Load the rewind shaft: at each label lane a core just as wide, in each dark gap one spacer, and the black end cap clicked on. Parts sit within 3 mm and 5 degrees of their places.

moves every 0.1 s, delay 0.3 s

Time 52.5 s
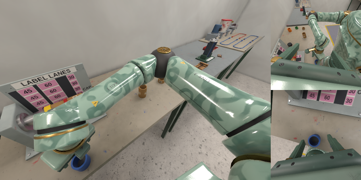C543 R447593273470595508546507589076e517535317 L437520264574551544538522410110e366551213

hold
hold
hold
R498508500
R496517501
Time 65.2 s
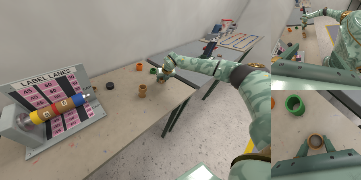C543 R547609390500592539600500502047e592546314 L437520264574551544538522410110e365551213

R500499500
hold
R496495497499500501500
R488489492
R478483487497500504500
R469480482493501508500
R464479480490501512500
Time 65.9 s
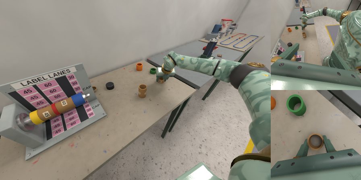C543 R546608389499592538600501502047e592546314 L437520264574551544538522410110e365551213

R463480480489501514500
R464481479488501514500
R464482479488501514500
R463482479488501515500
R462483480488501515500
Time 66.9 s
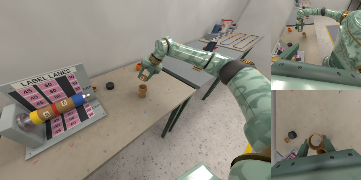C543 R508589370457590506589543489047e585545318 L437520264574551544538522410110e365551213

R462495477488501515500
R463496476488501515500
R464496476488501515500
R465495475489501515500
R465495475489501515500
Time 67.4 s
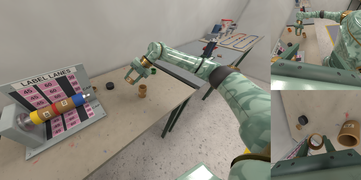C543 R487586359434575489575562477047e579551320 L437520264574551544538522410110e365552213

R466496475488501515500
R466496475488501515500
R467495476489501515500
R468495476489501514500
R470495478491501512500
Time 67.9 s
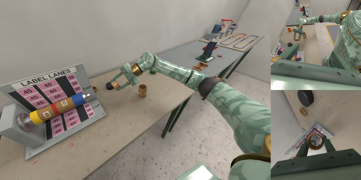C543 R467584346417551477555574461047e573563319 L437520264574551544538522410110e365552213

R473496479493500509500
R477497481495500506500
R482498485
R488499491499500501500
R495499496
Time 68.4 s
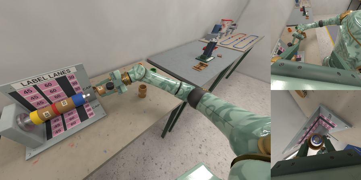C543 R451582334408528472539576448047e564575315 L437520264574551544538522410110e365551213

hold
hold
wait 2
R493500495501500500500
R486501489
R485501488
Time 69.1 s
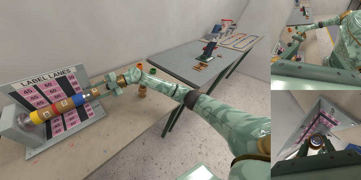C543 R447582331408526472538576447047e561577315 L437520264574551544538522410110e365552213

R488500490
R490499492
R490499492
R488499490
R488500490
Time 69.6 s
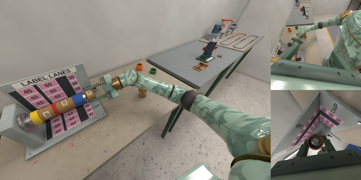C543 R441582327408526472538576448047e557577315 L437520264574551544538522410110e366552213

R493500494
hold
R500500499
hold
R500500499500500500529
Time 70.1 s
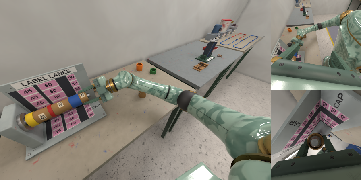C543 R436582323408526472538576448047e553578315 L437520264574551544538522410110e366552213

hold
hold
hold
hold
hold
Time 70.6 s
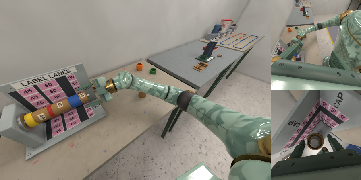C543 R435582323408526472538576448076e553578315 L437520264574551544538522410110e365552213

R508500506504499498500
R515502513507498495500
R517503515511497492500
R516504514514496491500
R516504514515496490500
R516504514516496489500
R515504514516495488500
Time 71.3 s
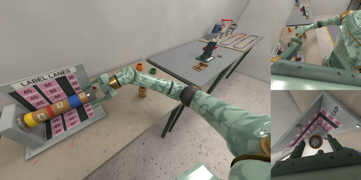C543 R441583328411537473546579458076e556573317 L437520264574551544538522410110e365552213

R515504515516495488500
R515504515516495489500
R515504516516495489500
R514504517515496489500
R512504518515496488500
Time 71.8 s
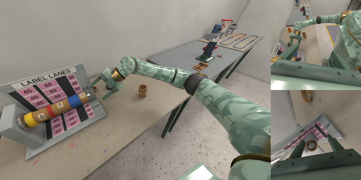C543 R449585336423561479564576486076e558561322 L437520264574551544538522410110e366552213

R508505519516495488500
R505506520516495489500
R502507520515495489500
R501506520515495488500
R500506521516496488500
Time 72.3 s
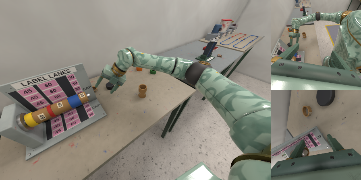C543 R456588346440579493578561512076e556550325 L437520264574551544538522410110e365552213

R500506521516496489500
R500506520516495489500
R500506520515495488500
R500506520515496488500
R500505520515496489500
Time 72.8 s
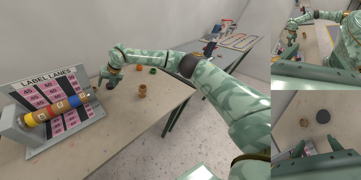C543 R456592357457590512587537533076e548542325 L437520264574551544538522410110e366552213

R500505518514496491500
R500505517511496492500
R499506516508497494500
R499506516506499496500
R500504510
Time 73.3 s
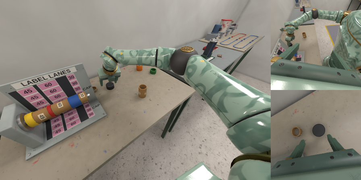C543 R456595367474591533588509546076e538537324 L437520264574551544538522410110e366552213

R500501503501500499500
hold
hold
R499507502
R498515504
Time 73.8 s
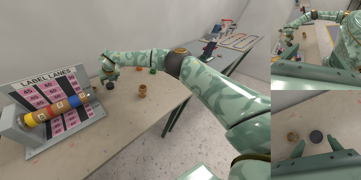C543 R456597373479590538587500549076e533537323 L437520264574551544538522410110e365552213

R497518504
R497516504
R498515503
R499512503
R499510502
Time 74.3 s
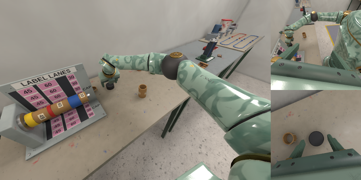C543 R455603374479590538587500549076e531541322 L437520264574551544538522410110e366552213

R499506501
R500503500
hold
hold
R500500500500500500466
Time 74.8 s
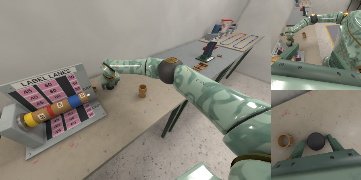C543 R454609376479590539587500549076e528545321 L437520264574551544538522410110e366552213

hold
hold
R501499499
hold
hold
hold
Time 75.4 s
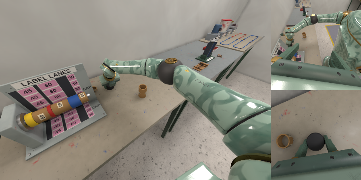C543 R454609376479590539587500549053e528545321 L437520264574551544538522410110e365552213

R499492494497501502500
R499485488493502505500
R500483486490504508500
R500485485487505510500
R499487485485505510500
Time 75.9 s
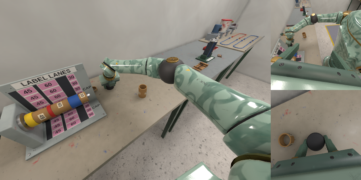C543 R454607374477590536588503548053e529545321 L437520264574551544538522410110e366552213

R499488484485505510500
R500489483485506511500
R501490482484506511500
R501491482484505511500
R500491481485505512500
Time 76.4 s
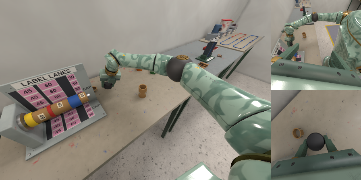C543 R453600366463591517589529535053e536544324 L437520264574551544538522410110e366552213

R501490481485506512500
R501490481484506511500
R501489482484505511500
R501489483485505511500
R500489482485505512500
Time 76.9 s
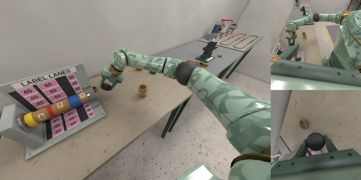C543 R453595357444583497582555513053e546549324 L437520264574551544538522410110e365552213

R498490482485505512500
R497490482485506512500
R495490482485506511500
R494490483485505511500
R494490483485505512500
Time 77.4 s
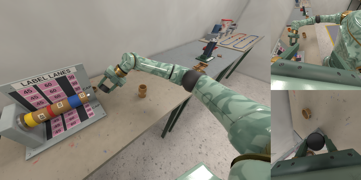C543 R453590347427567483569572488053e555557323 L437520264574551544538522410110e365552213

R494491483485505512500
R494491484486505511500
R494491486488504510500
R495492487490504508500
R495493486493503506500
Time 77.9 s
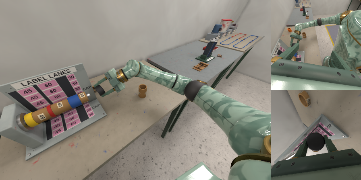C543 R449586339413544476550577461053e560568319 L437520264574551544538522410110e365552213

R496494487495502504500
R497496491
R499499496499500501500
hold
hold
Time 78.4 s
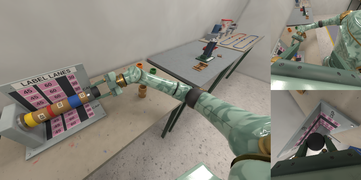C543 R446582332408530476538576447053e562575316 L437520264574551544538522410110e365552213

R497499497501500500500
R493500494
R492500493
R493499494
R493499494
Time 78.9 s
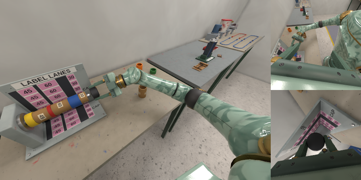C543 R445582331408530476538576448053e561575315 L437520264574551544538522410110e365552213

R493500493
R493500494
R494499495
R495499495
R493499493
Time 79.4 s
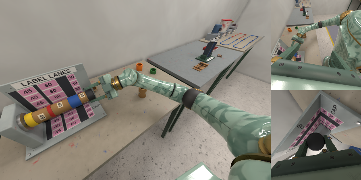C543 R441582328408530476538576448053e559576316 L437520264574551544538522410110e366552213

R491499491
R490499490
R490500490
hold
hold
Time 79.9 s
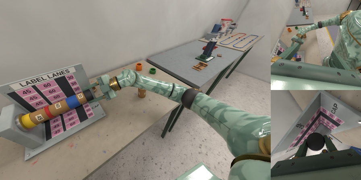C543 R440582327407530477538576448053e557575315 L437520264574552544538522410110e365551213

R493499493
R496499496
R499499499
R502499501
hold
hold
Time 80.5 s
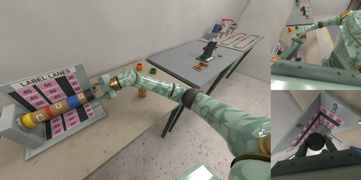C543 R440582327407530476538576448053e558575315 L437520264574551544538522410110e365551213

hold
R502499501
hold
hold
R501499500500500500500
hold
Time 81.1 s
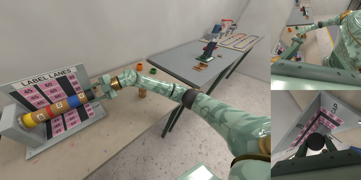C543 R441582328407530476538576448053e558576316 L437520264574551544538522410110e366552213

hold
hold
R500499499
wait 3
R501499500500500500523
hold
hold
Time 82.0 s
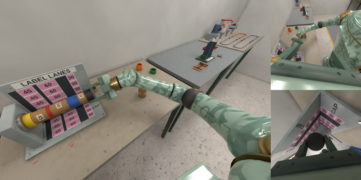C543 R440582327407530476538576448053e558576316 L437520264574551544538522410110e365552213

R500500499
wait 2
R502499500
R511496504
R521492509
R528486513
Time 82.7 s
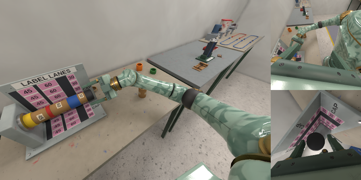C543 R441582327407530476538576448076e558576316 L437520264574551544538522410110e365552213

R530480514
R530478515
R529477516
R526478515
R523481513
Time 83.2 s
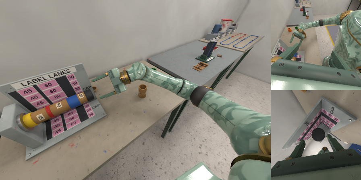C543 R453576333407530477538576447076e567573316 L437520264574551544538522410110e365552213

R518485509500499500500
R513488507
R507494504
hold
hold
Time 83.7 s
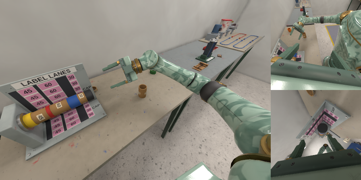C543 R465566340408529476538576448076e575567316 L437520264574551544538522410110e365552213

R500499499
hold
hold
hold
hold
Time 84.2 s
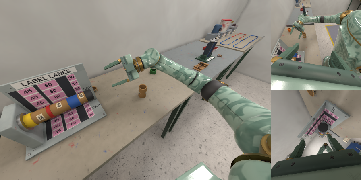C543 R466565340408529476538576448076e576566317 L437520264574551544538522410110e365552213

hold
hold
hold
hold
hold
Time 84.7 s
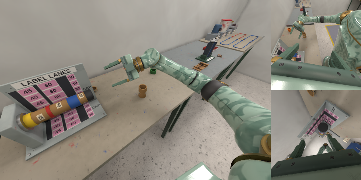C543 R466565340408529476538576448076e576566317 L437520264574551544538522410110e365552213

done
